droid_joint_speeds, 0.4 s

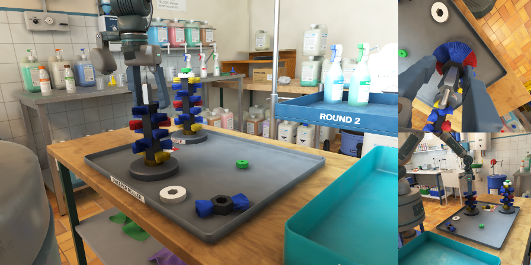R joints -12 38 102 1 40 4, 573 124 186, 0 1 -100, -14 99 1, 58. Torso joints 275. Camera 15 -298 303, 87 41 -28, 41 -91 -4

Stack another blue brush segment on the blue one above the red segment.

[-0.02, -0.13, 0.00, 0.00, 0.13, 0.04, 0.36, 0.000]
